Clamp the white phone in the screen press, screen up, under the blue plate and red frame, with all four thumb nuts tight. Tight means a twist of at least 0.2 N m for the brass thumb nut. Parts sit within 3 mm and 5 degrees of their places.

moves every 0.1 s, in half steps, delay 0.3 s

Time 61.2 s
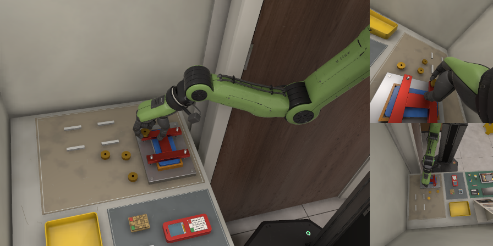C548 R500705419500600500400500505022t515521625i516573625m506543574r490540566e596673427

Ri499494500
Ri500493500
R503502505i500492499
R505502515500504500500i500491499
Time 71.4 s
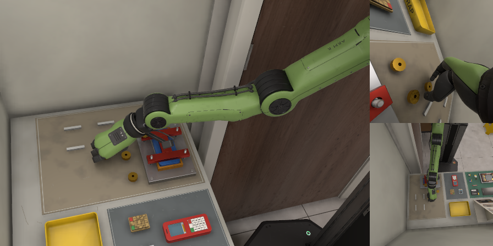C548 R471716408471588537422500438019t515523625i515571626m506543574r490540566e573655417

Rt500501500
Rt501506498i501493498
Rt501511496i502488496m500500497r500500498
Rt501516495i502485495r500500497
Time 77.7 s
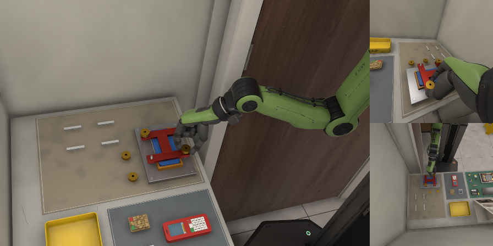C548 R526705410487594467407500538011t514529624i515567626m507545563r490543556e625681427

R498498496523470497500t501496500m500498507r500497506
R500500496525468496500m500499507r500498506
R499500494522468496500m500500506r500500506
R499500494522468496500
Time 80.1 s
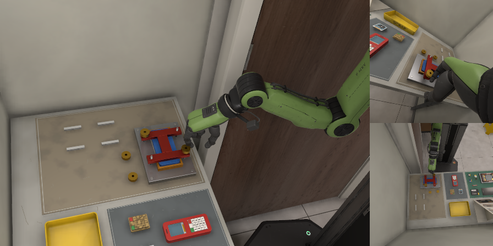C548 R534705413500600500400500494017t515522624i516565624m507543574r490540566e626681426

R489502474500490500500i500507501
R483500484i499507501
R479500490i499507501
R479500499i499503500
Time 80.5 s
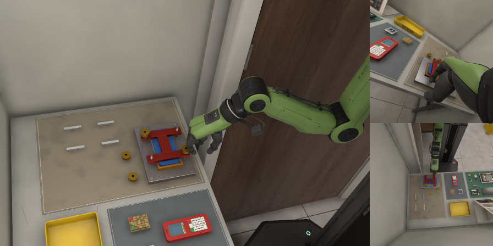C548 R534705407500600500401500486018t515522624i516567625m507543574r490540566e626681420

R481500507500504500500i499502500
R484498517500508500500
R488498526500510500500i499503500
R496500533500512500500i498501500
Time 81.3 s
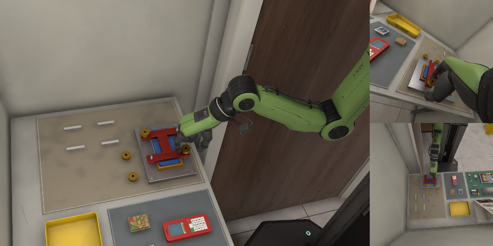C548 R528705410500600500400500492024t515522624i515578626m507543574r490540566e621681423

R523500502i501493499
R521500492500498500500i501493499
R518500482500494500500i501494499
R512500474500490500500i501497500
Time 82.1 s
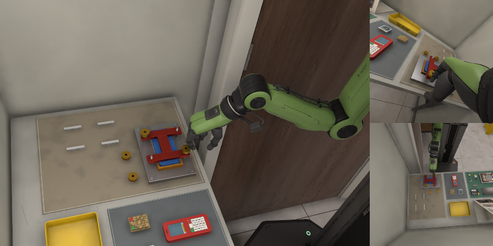C548 R535705411499600500400499491018t515522624i515566625m507543574r490540566e627681424

R479500490i500505501
R478500500i500505500
R479500508500502500500i499504500
R484500517500506500500
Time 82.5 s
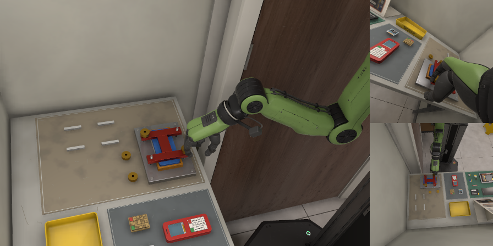C548 R532705406500600500401500485020t515522624i516570625m507543574r490540566e624681419

R489500523500510500500
R497500530500512500500
R503500534500512500500i499497500
R513500527500508500500i499495500
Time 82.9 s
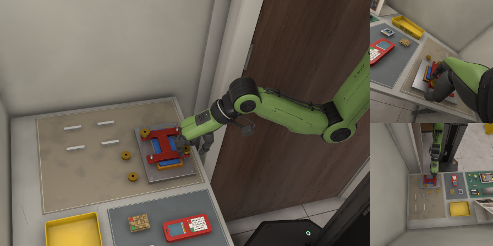C548 R529705408500600500401500488022t515522624i516575625m507543574r490540566e622681421

R521500519500506500500i499493500
R522500509i500494499
R521500501500500500500i501493499
R520500490500496500500i501494499
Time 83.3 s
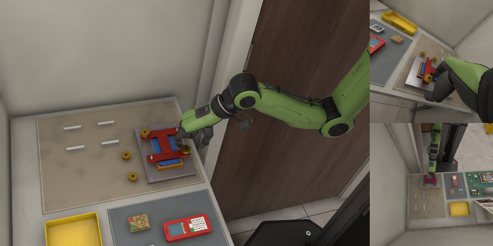C548 R530705413500600500400500495023t515522624i514577626m507543574r490540566e622681425

R516500483500492500500
R512500474500490500500i501496500
R504500467500488500500
R495502467500488500500i501502501
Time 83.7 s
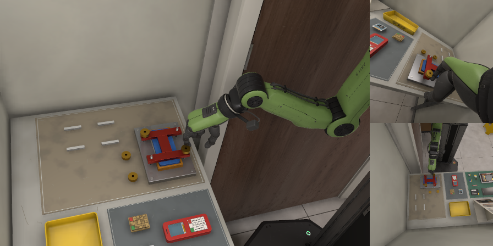C548 R534705414500600500400500494020t515522624i514571625m507543574r490540566e626681426

R488502472500490500500i500505501
R482502482i500506501
R479500490i500505500
R478498500i500505501
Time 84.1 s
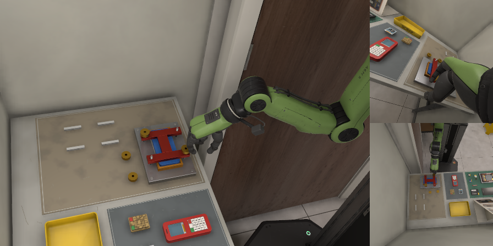C548 R535705408499600500401499487018t515522624i516567625m507543574r490540566e627681421

R479500508500502500500i499504500
R484500517500506500500i499503500
R490500525500510500500
R495500531500512500500
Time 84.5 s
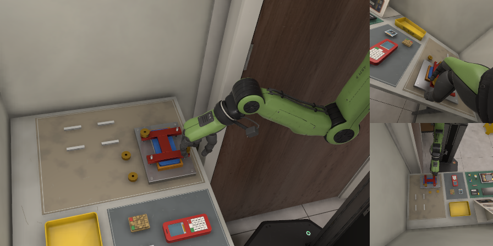C548 R530705407500600500401500486021t515522624i516572626m507543574r490540566e623681420

R503500532500512500500i499497500
R512500525500508500500i499494500
R520500517502506499500i499493500
R522500509i500494499
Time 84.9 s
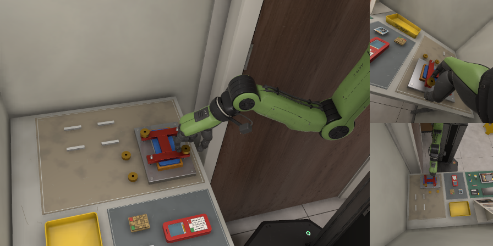C548 R528705411499600500400499492024t515522624i515579626m507543574r490540566e621681423

R523500502i501493499
R520500490500496500500i501495499
R515500481500492500500
R511500472500490500500i501496500
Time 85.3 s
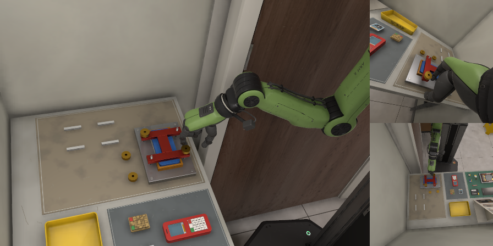C548 R532705414500600500400500496021t515522624i514574625m507543574r490540566e624681426

R504500467500490500500i501499500
R496502469500490500500i501502501
R487502473500490500500i501505501
R482502482i500505501
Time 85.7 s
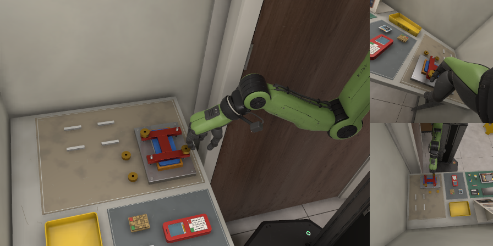C548 R536705410500600500401500490018t515522624i515566624m507543574r490540566e627681423

R479500490i499505500
R479500499i499505500
R481498507500504500500
R484498517500506500500
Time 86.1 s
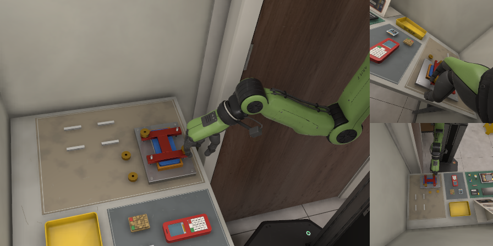C548 R532705406500600500401500485020t515522624i516571625m507543574r490540566e624681419

R489500523500508500500
R495500521500506500500i498501500
Ri498498500
Ri499496500
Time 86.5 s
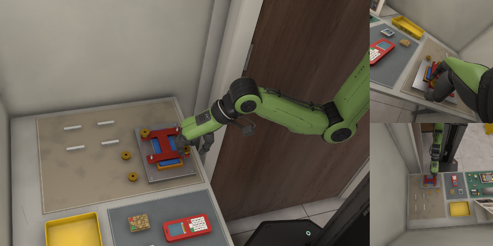C548 R529705407500600500401500488022t515522624i516575625m507543574r490540566e622681420

Ri499494500
Ri500493499
R503502505500502500500i500492499
R505502515500506500500i500491499
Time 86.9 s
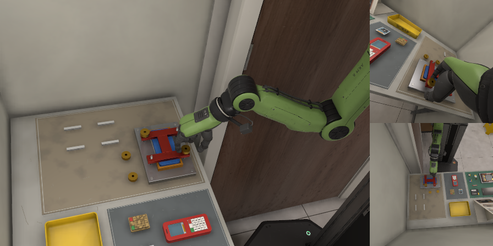C548 R528705409500600500401500490024t515522624i515578626m507543574r490540566e621681422

R507500523499508498500i500491499
R514500524499508498500i501490499
R521500519500506500500i501489499
R525502510
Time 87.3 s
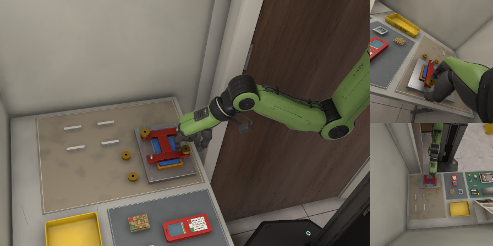C548 R528705411500600500400500493023t515522624i514576626m507543574r490540566e621681424

R525500501i502491498
R521500489499496498500
R517500480499492498500i501496499
R510500475500490500500i500502501
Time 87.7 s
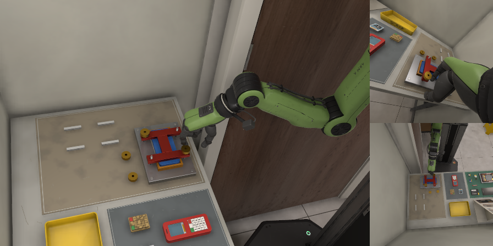C548 R532705414499600500400499496020t515522624i514570625m507543574r490540566e624681426

R506502472500488500500i500504501
R497502472500490500500i500506501
R491502473500490500500i500507501
R484500481i500507501
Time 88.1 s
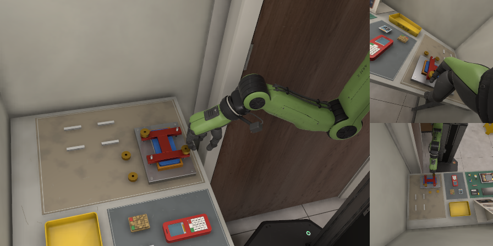C548 R535705411500600500400500491017t515522624i515564624m507543574r490540566e627681424

R480500492i500506501
R479500502
R481500507500504500500i499500500
R486500516500508500500i499500500
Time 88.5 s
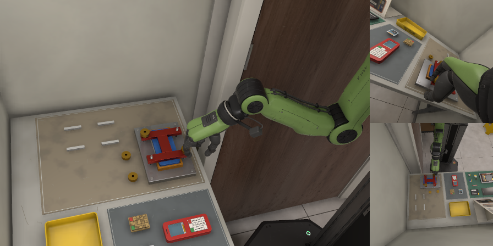C548 R532705406500600500401500485021t515522624i516573625m507543574r490540566e624681419

R488500526500510500500
R495500531500512500500i498500500
R503500534500512500500i498497499
R513500527i499494499
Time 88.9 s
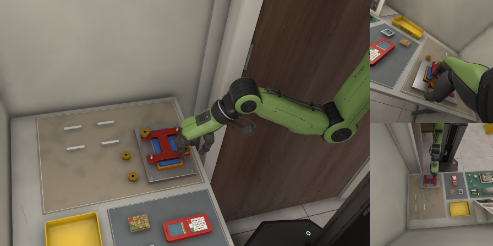C548 R529705407500600500401500488022t515522624i516574626m507543574r490540566e622681420

R521500519502506499500i500493499
R522500509i501493499
R523500502i501493500
R522500491500496500500i501493500
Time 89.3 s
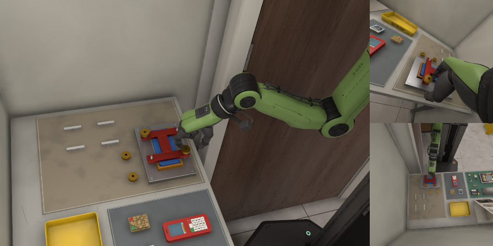C548 R530705414500600500400500495023t515522624i514576625m507543574r490540566e623681426

R518500482500492500500
R510500475500490500500i501498500
R503502470500490500500i501501500
R496502469500490500500
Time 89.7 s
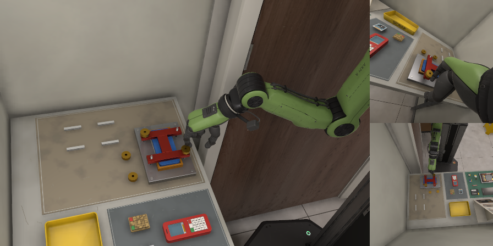C548 R534705413500600500400500494020t515522624i514570625m507543574r490540566e626681426

R488502472500490500500i500505501
R482502482i500507501
R480500492
R479498499i499505500
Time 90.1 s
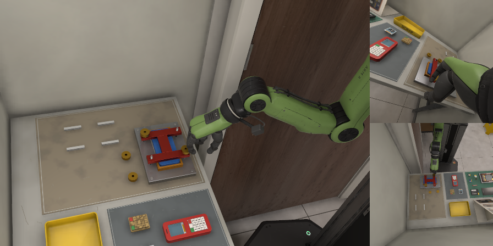C548 R534705407499600500401499486019t515522624i516568625m507543574r490540566e626681420

R479500508500504500500i499504500
R484500517500506500500
R490500525500510500500
R497500530500512500500
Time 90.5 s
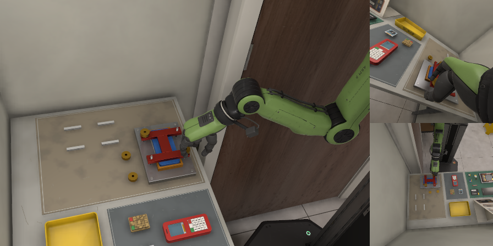C548 R531705406500600500401500485021t515522624i516573625m507543574r490540566e624681420

R503500532500510500500i499497500
R512500525500508500500i499494499
R521500519500506500500i499493499
R522500509i500493499
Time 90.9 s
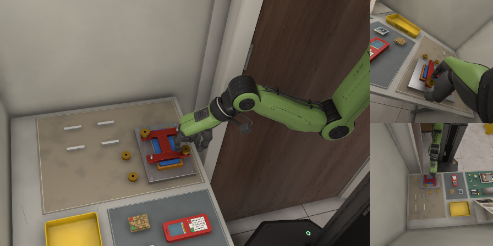C548 R528705411499600500400499492024t515522624i515579626m507543574r490540566e621681423

R523500502i501493500
R521500492499496498500i501494500
R516500483501492497500i501496500
R510500475500490500500
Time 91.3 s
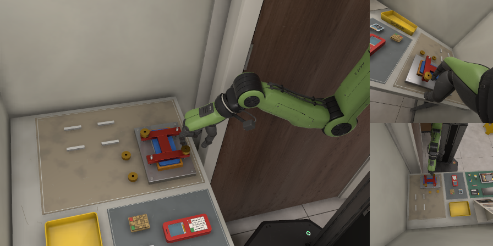C548 R532705414499600500400499496021t515522624i514574625m507543574r490540566e624681426

R505502469500488500500
R497502468500490500500i501502500
R488502472500490500500i501504501
R482502482i500505501
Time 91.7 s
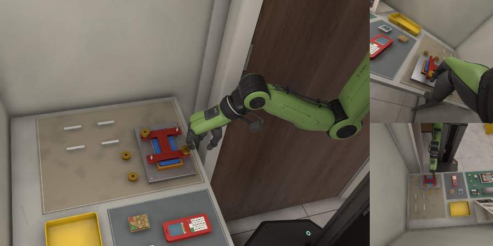C548 R535705411500600500400500491018t515522624i515567625m507543574r490540566e627681424

R479500490
R479498499i499504500
R481498507500504500500
R484500517500508500500i499502500
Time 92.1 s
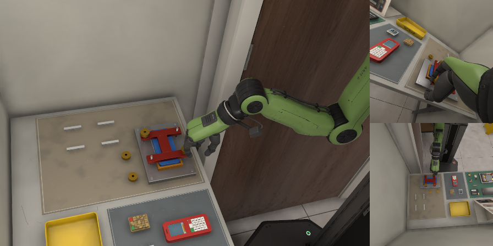C548 R532705406500600500401500485020t515522624i516571626m507543574r490540566e624681419

R488500526500510500500i499503500
R495500531500512500500i498502500
R503500534500512500500
R513500527500508500500i499495499
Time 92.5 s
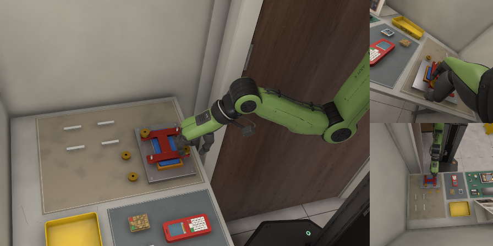C548 R529705407500600500401500488021t515522624i516574626m507543574r490540566e622681420

R519500520502506499500i500493499
R513500509
Ri501493500
hold
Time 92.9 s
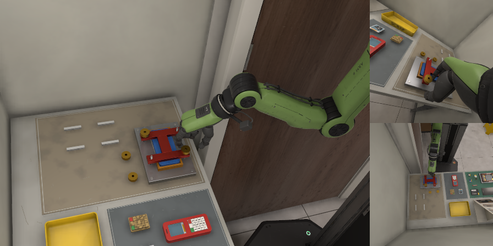C548 R530705413500600500400500495023t515522624i514577625m507543574r490540566e622681425

hold
R509500500500500500500i501497500
R519500497
R521500489500496500500
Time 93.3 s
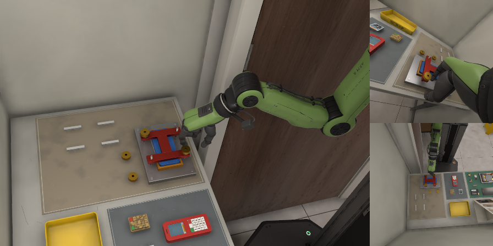C548 R531705414500600500400500496021t515522624i514572625m507543574r490540566e623681426

R517500480500492500500
R509500473500490500500
R502502468500488500500i501501500
R496502469500488500500i501503500
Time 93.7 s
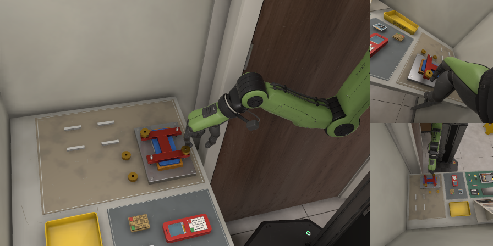C548 R534705413500600500400500494019t515522624i515570625m507543574r490540566e626681426

R490502471500490500500i501506501
R492500484i500506501
R496500493
Ri499501500
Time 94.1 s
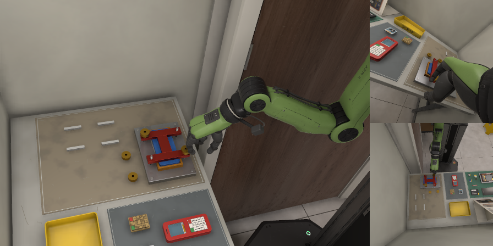C548 R534705407500600500401500486019t515522624i516568625m507543574r490540566e626681420

hold
hold
R500496496500498500500
R499490494
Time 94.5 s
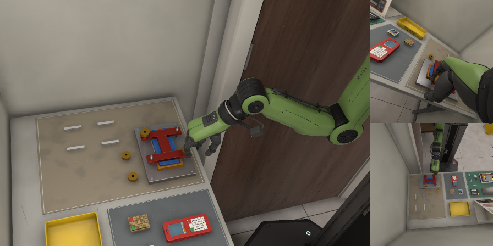C548 R534705406500600500401500485021t515522624i515573626m507543574r490540566e626681420

R499478494500498500500
R498468496500498500500
R491468496505490502500
R483474493512480505500t500498500i500501500
R464484486516472510500
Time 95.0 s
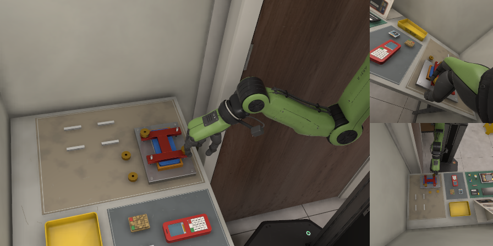C548 R534702405500600500401500484021t515522624i515573626m507543574r490540566e624681418

R450492480518468509500t500499500
R437498476519468511500
R431500474519468511500
R429500473519470511500
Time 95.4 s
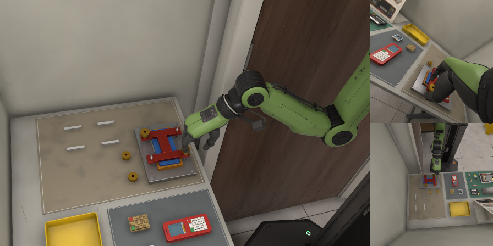C548 R530698404495600507404497471022t515521624i515573626m507543574r490540566e620680416

R427500474520470513500
R426500472520470513500
R428502471520470513500
R438506475517474512500
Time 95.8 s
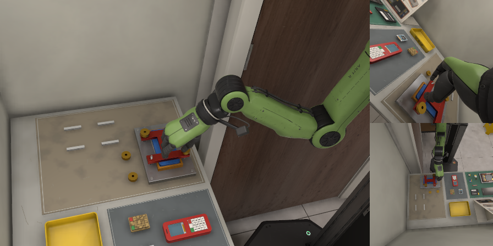C548 R515697399485597518414496450023t515520624i515574626m507543574r490540566e609677412

R451516482514480511500
R462532486511486508500
R470546488507490505500
R477548489506494504500
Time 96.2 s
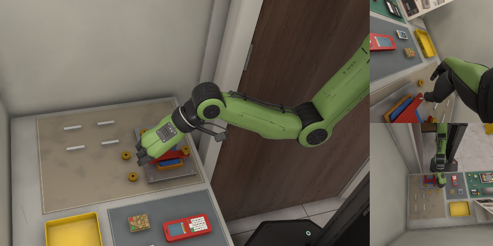C548 R499698394471592528428498431023t515520624i515574626m507543574r490540566e597671409

R486544494504496504500
R494526496
R499510498501498502500
hold
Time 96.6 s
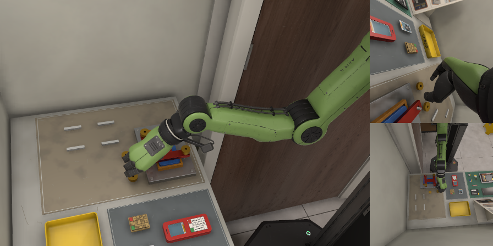C548 R492707392466589531432500426023t515520624i515574626m507543574r490540566e594670408

hold
hold
R500514500
R500526500
